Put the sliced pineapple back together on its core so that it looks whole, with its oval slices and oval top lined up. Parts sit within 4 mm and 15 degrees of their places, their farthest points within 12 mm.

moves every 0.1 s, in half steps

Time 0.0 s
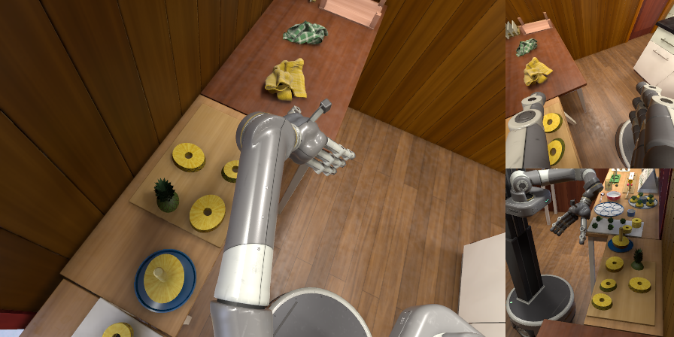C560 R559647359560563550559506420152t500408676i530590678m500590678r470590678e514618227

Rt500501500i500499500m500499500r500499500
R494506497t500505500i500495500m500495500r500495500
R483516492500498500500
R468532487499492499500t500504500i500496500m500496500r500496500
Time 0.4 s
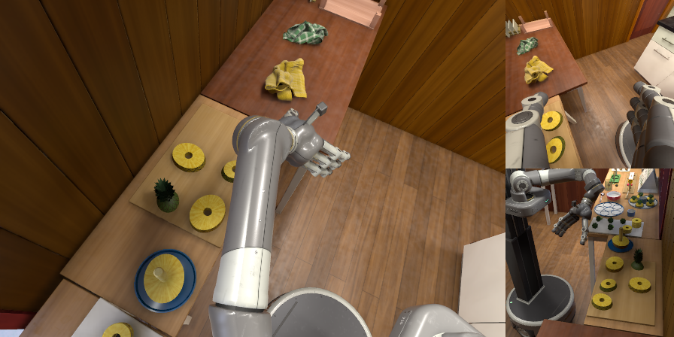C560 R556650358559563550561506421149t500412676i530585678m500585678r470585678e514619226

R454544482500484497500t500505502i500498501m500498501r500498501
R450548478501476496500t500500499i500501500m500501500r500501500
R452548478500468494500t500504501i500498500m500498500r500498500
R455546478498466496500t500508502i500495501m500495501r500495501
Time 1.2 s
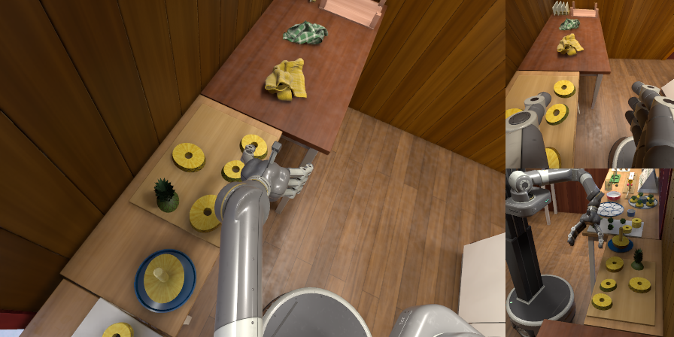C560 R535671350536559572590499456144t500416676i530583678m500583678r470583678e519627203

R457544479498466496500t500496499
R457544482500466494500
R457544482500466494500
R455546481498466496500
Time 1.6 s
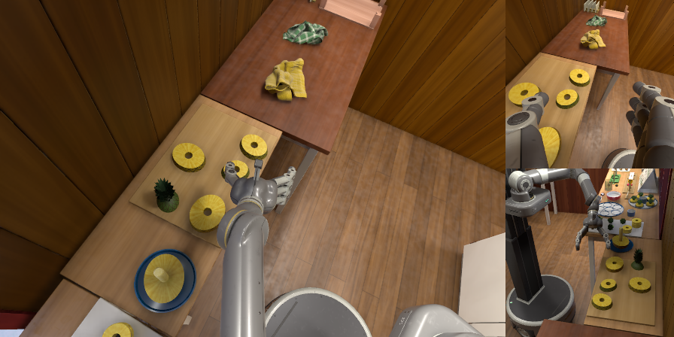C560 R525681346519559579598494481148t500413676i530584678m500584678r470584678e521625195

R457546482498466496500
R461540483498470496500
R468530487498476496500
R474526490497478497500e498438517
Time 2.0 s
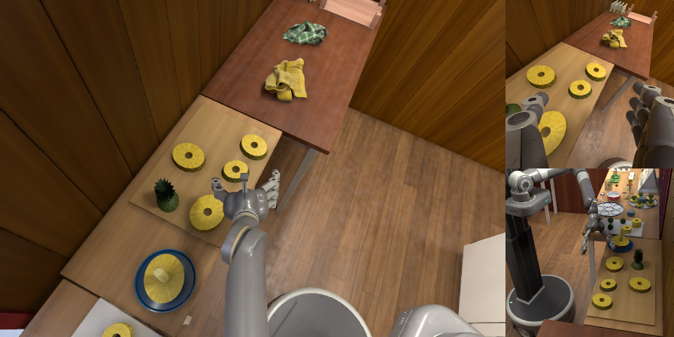C560 R516689343504559581600491502148t500413676i530584678m500584678r470584678e522616194

R475526488497480497500e498454517
R471530487498478496500e502530489
R463536485500472497500
R457540482500468497500e514612464
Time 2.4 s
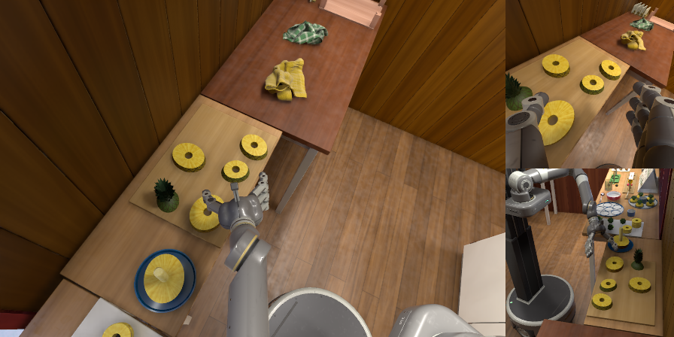C560 R509696340491560580597488521148t500413676i530584678m500584678r470584678e522621192

R454542482500466494500e517602478
R453546484500464494500e523608481
R450550484498464496500e525606488
R445552480498472496500e517566496
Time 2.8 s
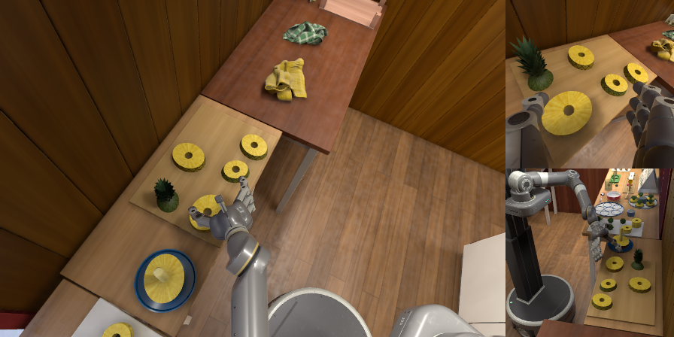C560 R498707336474561575588484544148t500413676i530584678m500584678r470584678e527642188

R447552481499482499500e506526503
R455544484e500506503
R471530487500498500500
R486514492
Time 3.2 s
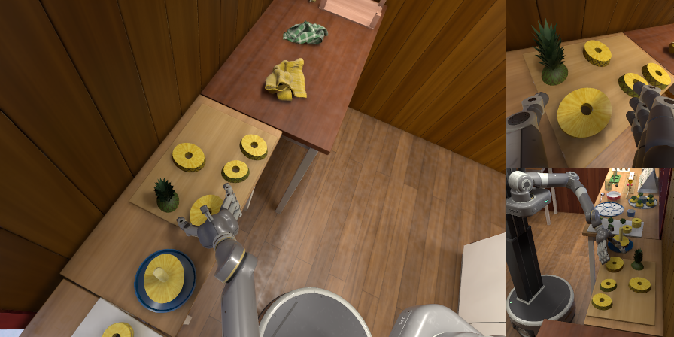C560 R489715332470561573585483549148t500413676i530584678m500584678r470584678e527645188

R496504499
hold
hold
hold
Re494486503
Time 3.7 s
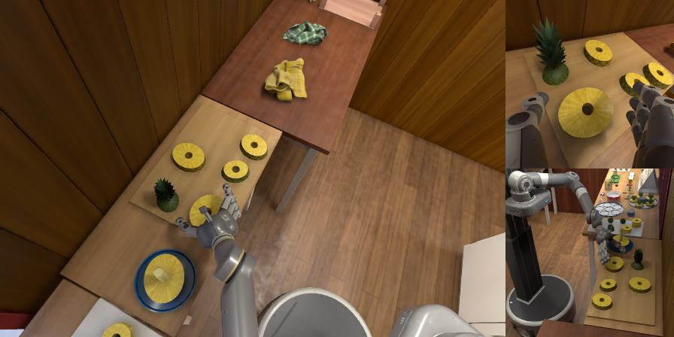C560 R489715332470561573585484549148t500413676i530584678m500584678r470584678e527646189

Re490474505
Re489472509
R500504500t500505500i500496500m500496500r500496500e490474507
R499518504t500513500i500488500m500488500r500488500e493498513
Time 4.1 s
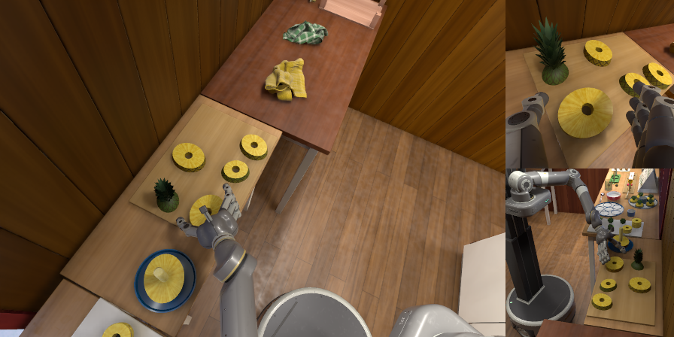C560 R489716332470561573585484549146t500414676i530583678m500583678r470583678e525640190

R496534510i500488500m500488500r500488500
R499542513500498500500t500509500i500489500m500489500r500489500
R500540508t500505500i500489500m500489500r500489500e501528517
R500528503t500504500i500488500m500488500r500488500e496504513
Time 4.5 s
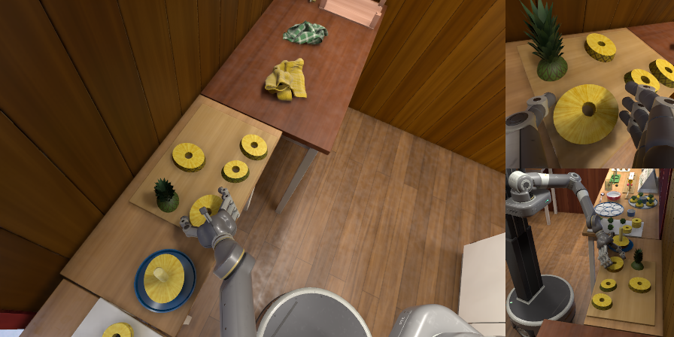C560 R489724335469561573585484550119t500426676i530569678m500569678r470569678e525646193

R499514501t500506499i500488500m500488500r500496500
R499508499t500508499i500488500m500488500r500503500
Rt500496500i500488500m500488500
R500502500t500504501i500499500m500499500r500492500
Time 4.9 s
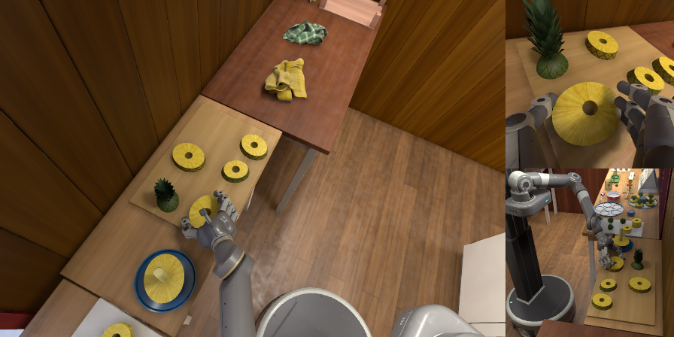C560 R488726334469561573585484550100t500430676i530554678m500554678r470569678e525646194

Rt500512502i500498500m500498500r500484501
R497500500t500528500i500491499m500491499r500479500
hold
Rt500526499i500490499m500490499r500476500
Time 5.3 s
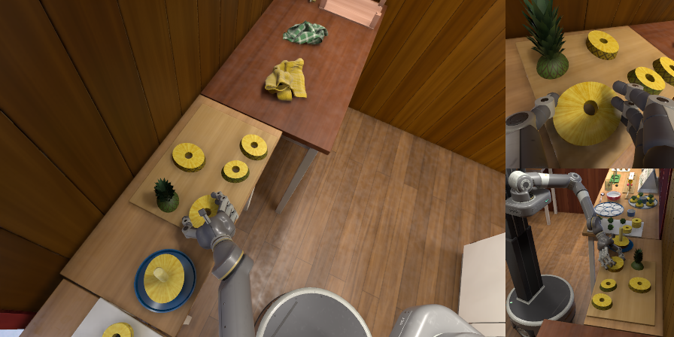C560 R488726334469561573585483550090t500435677i530546677m500549678r470567677e525646194

R500500500t500525499i500493500m500491500r500472500
Ri500494500m500490500r500471500
Rr500471499
R500500500
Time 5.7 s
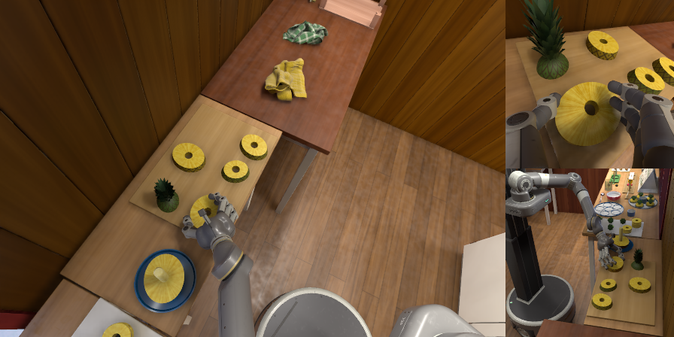C560 R488726334469561573585483550085t500438676i530539677m500546678r470566678e525646194

R500498500
R500484500
R501464499
R508436491497494500500t500522499m500497500r500471499
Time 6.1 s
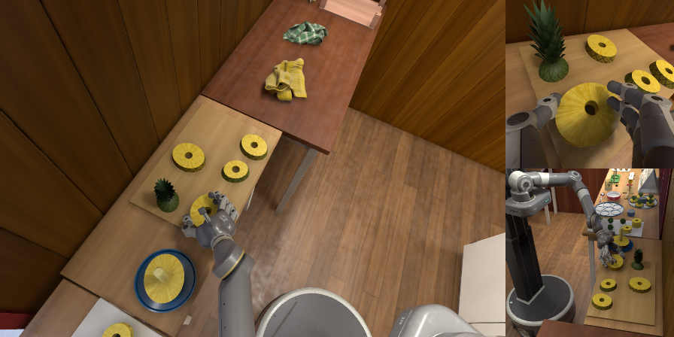C560 R488721334469561572585483551080t500439676i530538677m500542678r470566678e524643193

R513416480497486500500
R527412462500478500500
R537418445500470500500
R544424434500466500500
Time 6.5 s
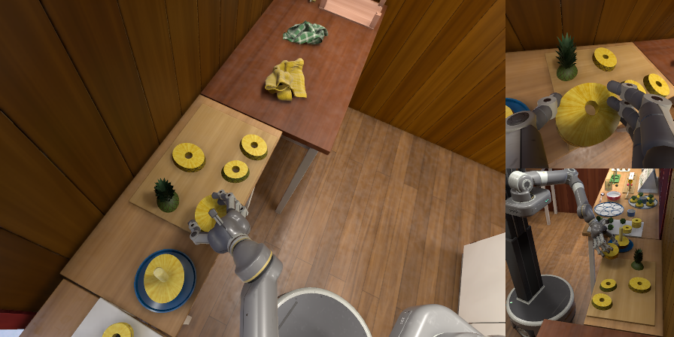C560 R494702324456562565574484566079t500439676i530538677m500542678r470566678e528640184

R545430433501468501500
R543436436501470501500t500521499i500501500m500499500
R537440442500474500500
R526456456499482499500
